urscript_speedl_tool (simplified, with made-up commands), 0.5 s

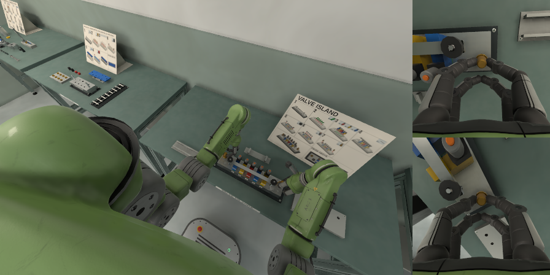R 369 718 220, -9 98 15, 86 0 51, 12, tips 18 -13 147, 18 15 146, -18 5 143, -18 -6 143. L 114 718 405, -10 98 -15, -82 0 57, 12, tips 19 14 146, 18 -14 146, -18 -5 143, -18 6 143. Base. Camera 784, 0 82 57, 100 0 0

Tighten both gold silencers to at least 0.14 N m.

right: speedl(in_tool([0.006, 0.016, 0.000, 0.14, -0.01, -0.90]), a=5)
right: rq_move(222)
right: set_thumb([0.000, -0.032, 0.014])
right: set_index([0.000, 0.044, 0.017])
right: set_middle([0.000, 0.026, 0.011])
right: set_ring([0.000, -0.026, 0.011])
left: speedl(in_tool([0.004, 0.015, -0.001, 0.13, 0.01, -0.79]), a=5)
left: rq_move(221)
left: set_thumb([0.000, 0.030, 0.011])
left: set_index([0.000, -0.045, 0.019])
left: set_middle([0.000, -0.028, 0.011])
left: set_ring([0.000, 0.028, 0.011])
set_base([0.000, 0.000, 0.000])
